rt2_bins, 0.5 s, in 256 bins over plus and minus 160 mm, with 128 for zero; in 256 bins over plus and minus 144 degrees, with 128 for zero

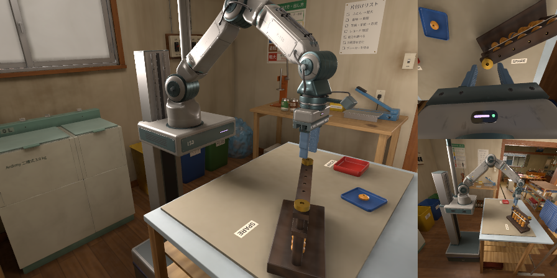R 631 -31 219, 0 0 -100, 0 -100 0, 46. Base. Camera 901 -669 489, -68 66 -33, 70 71 -4

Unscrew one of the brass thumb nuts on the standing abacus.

0 128 128 112 128 128 128 149 128 128 128
